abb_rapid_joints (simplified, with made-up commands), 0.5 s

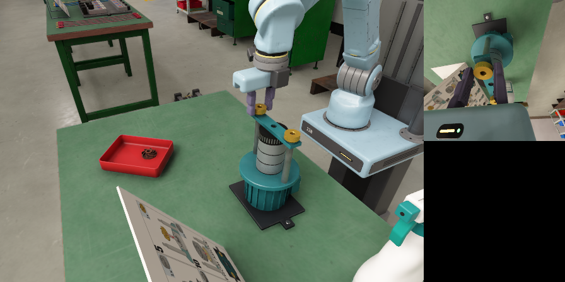R joints -18 25 1 83 -25 86 -99, 560 168 1059, 0 0 -100, -100 -5 0, 35. Torso joints 452. Camera 901 626 1364, -33 -74 -58, -90 43 -2
MoveAbsJ [-18.1,25.4,0.8,82.5,-25.5,85.9,-98.8], v10, fine, tool0;
g_MoveTo 34.9;
Set_torso [452.2];

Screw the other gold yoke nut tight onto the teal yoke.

MoveAbsJ [-8.1,26.6,13.4,81.2,-31.7,87.2,-154.9], v150, fine, tool0;
